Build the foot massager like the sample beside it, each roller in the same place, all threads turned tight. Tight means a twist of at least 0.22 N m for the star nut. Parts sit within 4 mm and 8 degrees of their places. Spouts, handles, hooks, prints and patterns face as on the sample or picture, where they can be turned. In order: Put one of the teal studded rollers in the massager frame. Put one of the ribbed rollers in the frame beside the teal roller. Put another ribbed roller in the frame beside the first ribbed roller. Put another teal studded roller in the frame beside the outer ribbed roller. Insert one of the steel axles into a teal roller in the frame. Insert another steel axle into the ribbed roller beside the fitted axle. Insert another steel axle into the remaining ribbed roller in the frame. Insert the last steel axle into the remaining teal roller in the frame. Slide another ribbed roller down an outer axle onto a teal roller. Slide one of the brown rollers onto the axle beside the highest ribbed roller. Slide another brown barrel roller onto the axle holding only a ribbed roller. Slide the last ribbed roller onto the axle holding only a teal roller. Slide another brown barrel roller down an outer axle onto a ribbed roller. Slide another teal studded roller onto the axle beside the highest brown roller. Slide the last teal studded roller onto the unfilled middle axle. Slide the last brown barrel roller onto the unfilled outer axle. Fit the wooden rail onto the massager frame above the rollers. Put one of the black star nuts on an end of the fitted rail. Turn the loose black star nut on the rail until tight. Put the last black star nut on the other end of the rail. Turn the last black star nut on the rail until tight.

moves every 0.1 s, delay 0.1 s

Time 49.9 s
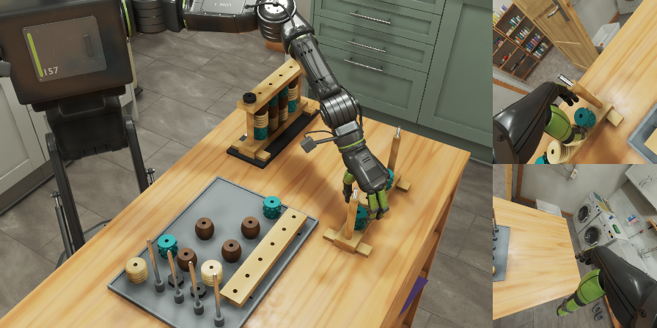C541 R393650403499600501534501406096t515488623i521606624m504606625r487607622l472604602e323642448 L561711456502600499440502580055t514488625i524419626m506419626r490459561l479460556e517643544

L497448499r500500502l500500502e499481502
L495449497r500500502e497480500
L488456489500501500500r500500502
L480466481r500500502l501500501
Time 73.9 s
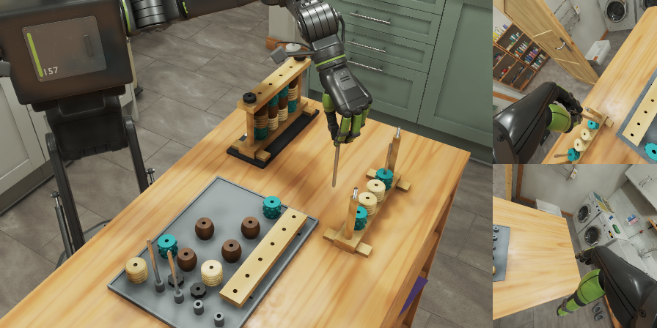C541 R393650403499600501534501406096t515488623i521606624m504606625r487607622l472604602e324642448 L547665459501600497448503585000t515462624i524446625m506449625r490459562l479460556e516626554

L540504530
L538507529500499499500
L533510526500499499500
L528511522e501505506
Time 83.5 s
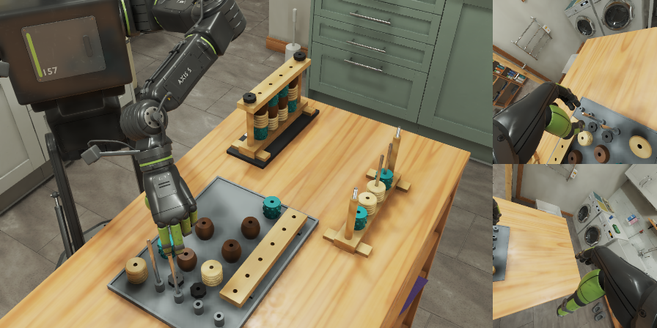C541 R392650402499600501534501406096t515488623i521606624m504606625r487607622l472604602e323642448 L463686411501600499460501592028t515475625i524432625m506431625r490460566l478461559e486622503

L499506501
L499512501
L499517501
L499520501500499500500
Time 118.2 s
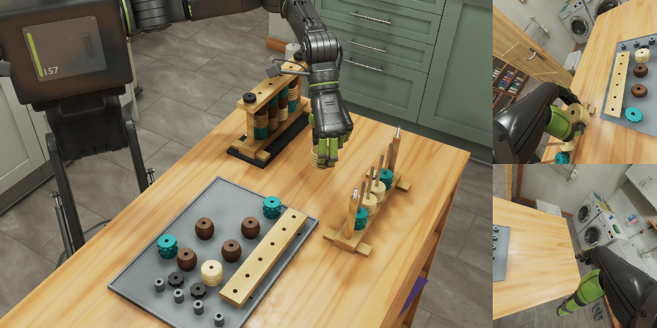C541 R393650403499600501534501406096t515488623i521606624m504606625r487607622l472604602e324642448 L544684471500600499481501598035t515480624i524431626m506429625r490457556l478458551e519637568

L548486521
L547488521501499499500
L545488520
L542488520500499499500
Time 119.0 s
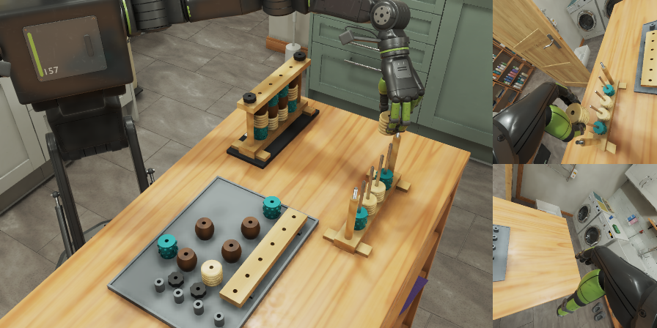C541 R393650403499600501534501406096t515488623i521606624m504606625r487607622l472604602e323642448 L578677486500600499479501598035t515480624i524431626m506429625r490457556l478458551e519636559

hold
hold
L498498501
hold
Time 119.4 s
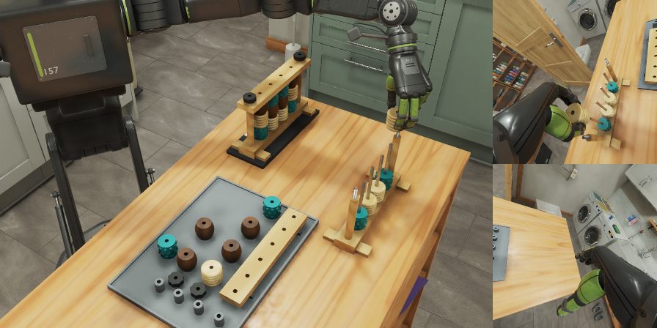C541 R393650403499600501534501406096t515488623i521606624m504606625r487607622l472604602e323642448 L581676488500600499479501598035t515480624i524431626m506429625r490457556l478458551e519635556

L498499501
L498502500
L498506500500500501500
L498513500499500503500
L498519499499500503500
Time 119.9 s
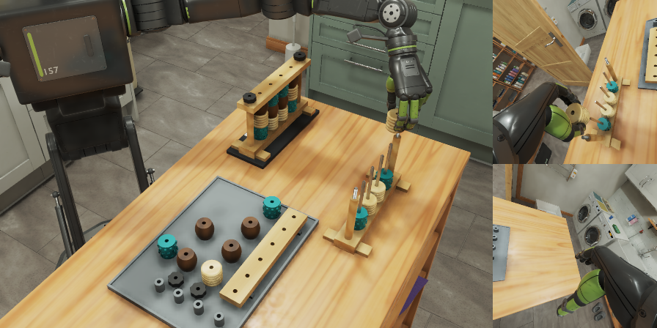C541 R393650403499600501534501406096t515488623i521606624m504606625r487607622l472604602e323642448 L581678487499600499479501598035t515480624i524431626m506429625r490457556l478458551e519637555

L498521499500500502500e500505491
L498519500
L498517501
L498518502
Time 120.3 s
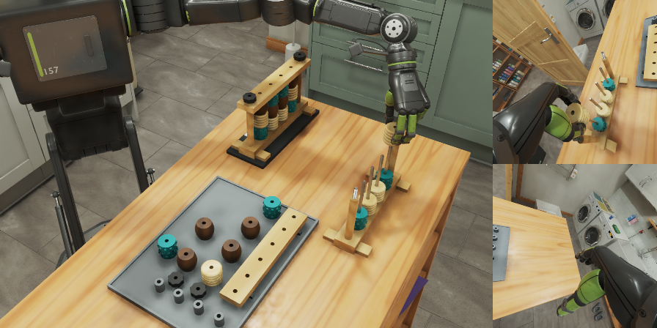C541 R393650403499600501534501406096t515488623i521606624m504606625r487607622l472604602e323642448 L581686487496600499479500598035t515480624i524431626m506429625r490457556l478458551e519638554

L498522503
L497527502
L497531502
L498530502
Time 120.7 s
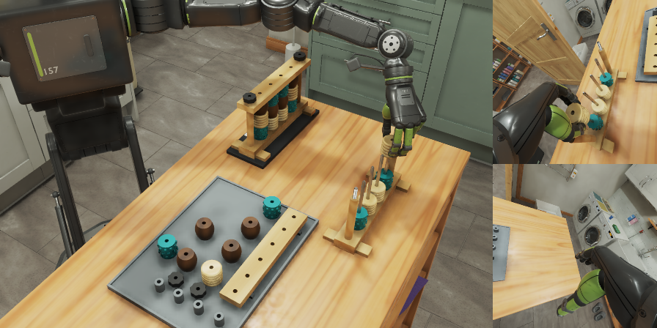C541 R393650403499600501534501406096t515488623i521606624m504606625r487607622l472604602e323642448 L581697487496600499479500598035t515480624i524431626m506429625r490457556l478458551e519643554

L499525502
L498519501
L497513501
L498507501
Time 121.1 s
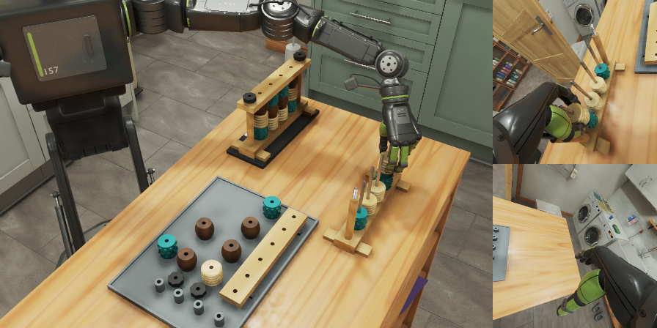C541 R393650402499600501534501406096t515488623i521606624m504606625r487607622l472604602e323642448 L581708488496600499479500598035t515480624i524431626m506429625r490457556l478458551e519648553

L498503501
hold
hold
Lt501490498i499506498m500504499
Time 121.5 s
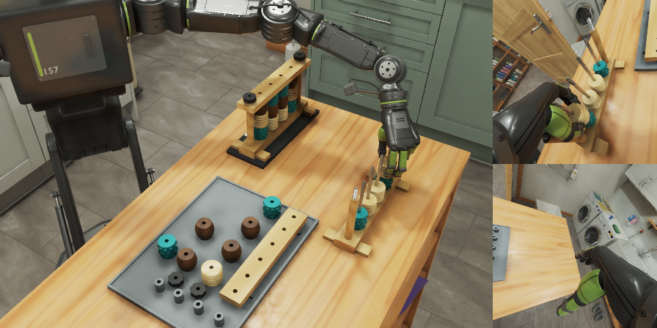C541 R393650403499600501534501406096t515488623i521606624m504606625r487607622l472604602e323642448 L581711488496600499479501598035t515480624i524431626m506429625r490457556l478458551e519649553

L498499501500499500500t500496500i500502500m500501500
L498498501500500500500t500501500i500499500m500499500
L499497502t500503500i500497500m500497500
L499494501t500505500i500495500m500495500
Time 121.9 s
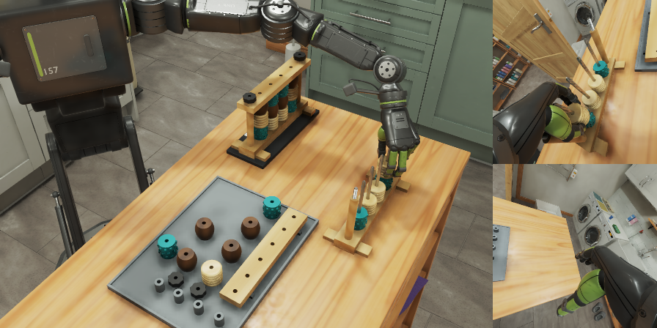C541 R393650403499600501534501406096t515488623i521606624m504606625r487607622l472604602e323642448 L581711488496600499478501598037t515481624i524430626m506429625r490457556l478458551e519649553

L498490501t500515500i500482499m500485500r500501502l500501501
L497481501t500511500i500484499r500502506l501502505
L498473501i500490500r500501505l501501504
L498464501r500501503l500501503
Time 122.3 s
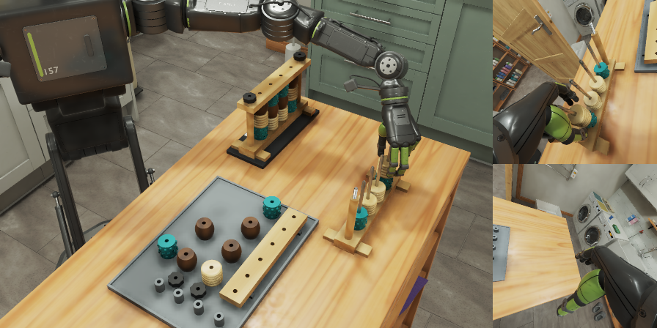C541 R393650402499600501534501406096t515488623i521606624m504606625r487607622l472604602e323642448 L581707488496600499479500598063t515493625i524415625m506416625r490458558l478460552e519648554

L497459501r500502503l501502503e500482500
L496460500r500502504
L492465498r500501503l501501502
L482474495r500500502l500500501
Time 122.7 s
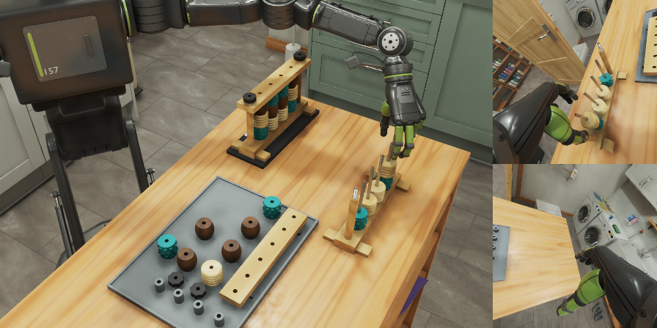C541 R393650403499600501534501406096t515488623i521606624m504606625r487607622l472604602e323642448 L581692488496600498479501598066t515494624i524412626m506413625r490461563l479462557e519641556

L472482492r500499501l500499501
L461490489r500499501
L453496486500499500500l500499501
L449502485e499500519
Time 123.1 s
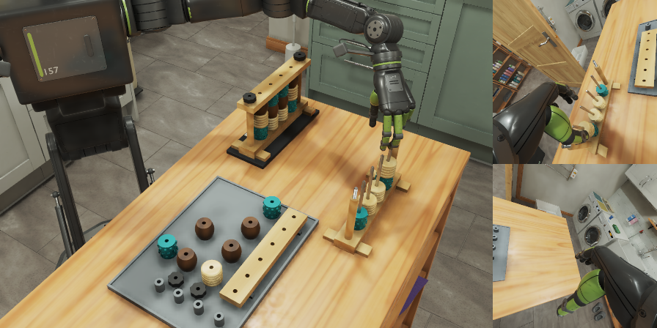C541 R393650403499600501534501406096t515488623i521606624m504606625r487607622l472604602e323642448 L570684484496600499479500598066t515494624i524412626m506413625r490460565l479461558e519638565

L449506484500499499500e499500513
L449509484500498499500e500501506
L449511484e500501502
L449511485e500499498
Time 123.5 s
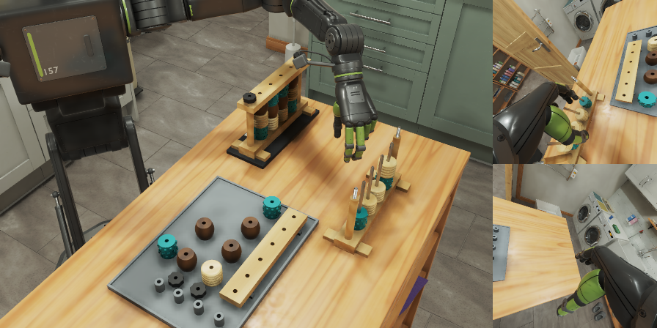C541 R393650403499600501534501406096t515488623i521606624m504606625r487607622l472604602e324642448 L550687477498600499476500597066t515494624i524412626m506413625r490460566l479461559e519639571

L449512486500499500500
L450513486500498500500
L450514485500498500500
L450515486
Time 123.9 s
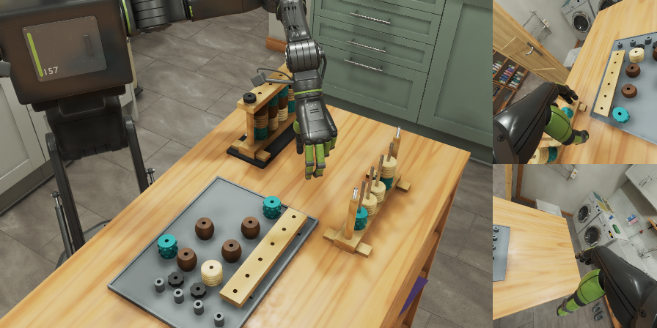C541 R393650403499600501534501406096t515488623i521606624m504606625r487607622l472604602e324642448 L529692470499600499475500597066t515494624i524412626m506413625r490460566l479461559e519638570

L450516486500499500500e499492475
L451516486500498500500
L452515487500498499500
L451517487
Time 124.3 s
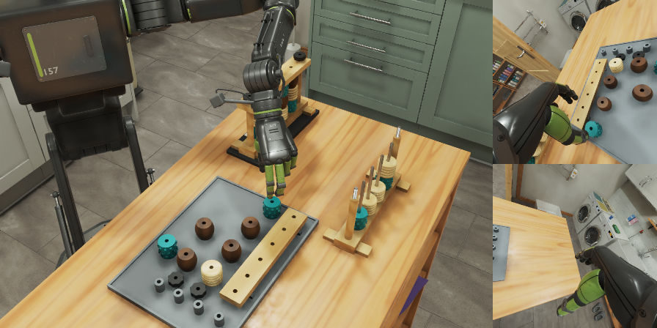C541 R393650402499600501534501406096t515488623i521606624m504606625r487607622l472604602e324642448 L505701462499600500472500596066t515494624i524412626m506413625r490460566l479461559e519635557

L452517487500499500500
L454516488e492500461
L457515489500499500500e491500463
L463513491e490500467
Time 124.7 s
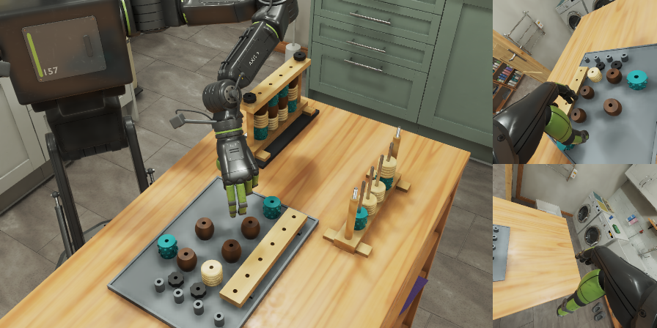C541 R393650402499600501535501406096t515488623i521606624m504606625r487607622l472604602e324642448 L486708456500600500471500596066t515494624i524412626m506413625r490460566l479461559e516635541

L471511494
L481506496
L489503498
L495501500
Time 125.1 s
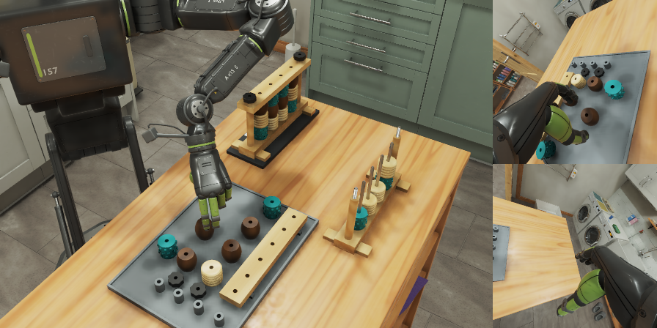C541 R392650402499600501534501406096t515488623i521606624m504606625r487607622l472604602e324642448 L476712453500600500471500596066t515494624i524412626m506413625r490460566l479461559e513636534

hold
hold
hold
L500502501t500494500i500503499m500505500
L500505501499499500500
